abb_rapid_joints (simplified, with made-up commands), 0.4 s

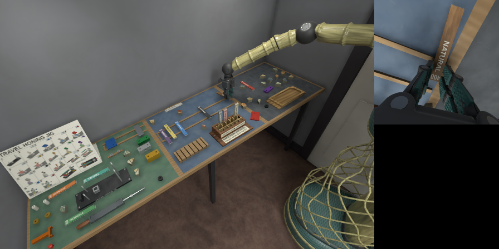R joints 86 14 52 47 119 63 42, 953 -149 35, -7 2 -100, -29 -96 0, 24. Torso joints 827. Base. Camera 415 940 954, 49 -52 -71, -80 -59 -11
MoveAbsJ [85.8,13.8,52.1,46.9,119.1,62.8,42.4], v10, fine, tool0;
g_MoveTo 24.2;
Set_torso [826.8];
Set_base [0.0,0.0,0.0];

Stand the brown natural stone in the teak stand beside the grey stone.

MoveAbsJ [87.3,14.5,52.1,48.7,119.0,63.3,43.0], v30, fine, tool0;
g_MoveTo 16.3;
